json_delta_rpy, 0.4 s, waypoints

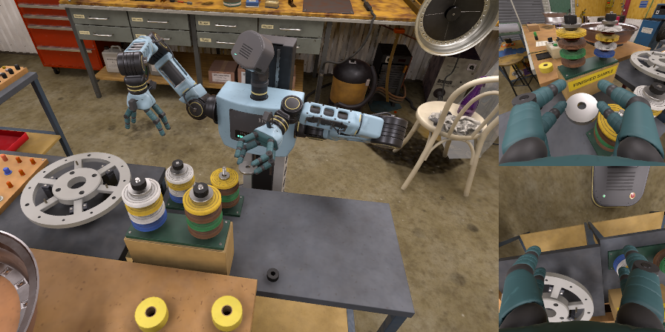R 329 -315 985, 0 0 -100, 0 100 0, 112, tips 19 -66 131, 19 66 131, -19 66 131, -19 -66 131. L 438 75 1016, 88 -35 -31, -37 -93 -1, 43, tips 19 29 131, 19 -29 131, -19 -31 131, -19 31 131. Base. Camera 1088 273 1610, -71 -21 -67, -29 96 1

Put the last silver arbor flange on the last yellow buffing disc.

{"right": {"position": {"x": 0.0, "y": 0.1, "z": 0.0}}, "left": {"position": {"x": -6.3, "y": -35.2, "z": -2.0}, "rotation": {"roll": -0.1, "pitch": 0.2, "yaw": -20.3}, "thumb": {"thumb_x": 0.0, "thumb_y": 0.1, "thumb_z": -0.2}, "index": {"index_x": 0.0, "index_y": -0.3, "index_z": -0.2}, "middle": {"middle_x": 0.0, "middle_y": 15.5, "middle_z": -3.0}, "ring": {"ring_x": 0.0, "ring_y": -15.5, "ring_z": -3.0}}}
